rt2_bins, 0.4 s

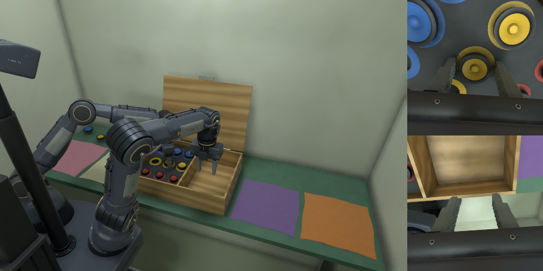R 325 -420 193, 0 0 -100, 1 -100 0, 48. L 446 -193 79, 1 1 -100, -82 -58 -1, 55. Base. Camera -415 -674 846, 79 28 -54, 34 -94 0

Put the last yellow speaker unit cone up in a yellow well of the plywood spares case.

0 128 128 128 128 128 128 144 129 138 174 128 128 133 128 128 128 128
